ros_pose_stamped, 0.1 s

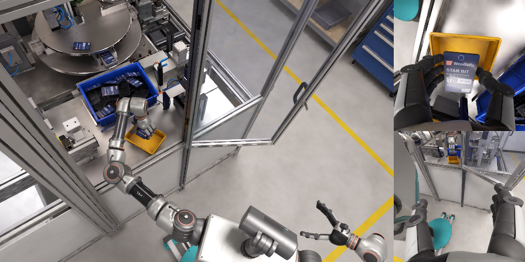R 258 -253 1273, 35 86 -37, 93 -35 7, 126, tips 0 -75 145, 23 74 147, 0 74 147, -23 74 147. L 511 623 1076, -5 -4 -100, 24 97 -5, 61, tips 0 41 145, 23 -38 147, 0 -38 146, -23 -37 147. Base. Camera -149 246 2465, 48 6 -88, 29 -95 9
right_pose: {position: {x: 0.2583, y: -0.2531, z: 1.2727}, orientation: {x: -0.668, y: -0.489, z: -0.477, w: 0.294}}
right_gripper: {position: 0.1261}
right_thumb: {thumb_x: 0.0000, thumb_y: -0.0753, thumb_z: 0.1451}
right_index: {index_x: 0.0230, index_y: 0.0736, index_z: 0.1467}
right_middle: {middle_x: 0.0000, middle_y: 0.0736, middle_z: 0.1467}
right_ring: {ring_x: -0.0230, ring_y: 0.0736, ring_z: 0.1467}
left_pose: {position: {x: 0.5106, y: 0.6226, z: 1.0759}, orientation: {x: -0.121, y: -0.992, z: 0.024, w: 0.021}}
left_gripper: {position: 0.0610}
left_thumb: {thumb_x: 0.0000, thumb_y: 0.0408, thumb_z: 0.1449}
left_index: {index_x: 0.0230, index_y: -0.0376, index_z: 0.1467}
left_middle: {middle_x: 0.0000, middle_y: -0.0379, middle_z: 0.1464}
left_ring: {ring_x: -0.0230, ring_y: -0.0374, ring_z: 0.1468}
base: {forward: 0.0000, left: 0.0000, turn_left: 0.000}

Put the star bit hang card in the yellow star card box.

right_pose: {position: {x: 0.2592, y: -0.2517, z: 1.2728}, orientation: {x: -0.669, y: -0.489, z: -0.477, w: 0.294}}
left_pose: {position: {x: 0.5113, y: 0.6238, z: 1.0747}, orientation: {x: -0.121, y: -0.992, z: 0.025, w: 0.021}}
left_gripper: {position: 0.0462}
left_thumb: {thumb_x: 0.0000, thumb_y: 0.0377, thumb_z: 0.1447}
left_index: {index_x: 0.0230, index_y: -0.0358, index_z: 0.1466}
left_middle: {middle_x: 0.0000, middle_y: -0.0367, middle_z: 0.1464}
left_ring: {ring_x: -0.0230, ring_y: -0.0359, ring_z: 0.1465}
